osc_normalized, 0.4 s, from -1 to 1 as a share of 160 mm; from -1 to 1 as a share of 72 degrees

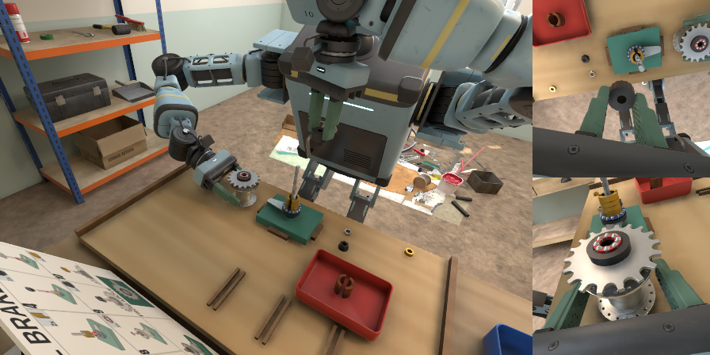R 418 -117 45, -3 94 -34, 100 3 0, 74. L 416 47 271, -1 1 -100, -41 -91 0, 28. Base. Camera 874 200 495, -70 -40 -59, -53 84 6

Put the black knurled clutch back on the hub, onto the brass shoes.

[0.000, 0.000, 0.000, 0.000, 0.000, 0.000, -0.34, -0.007, -0.172, -0.157, -0.002, 0.003, 0.062, 0.99, 0.000, 0.000, 0.000]
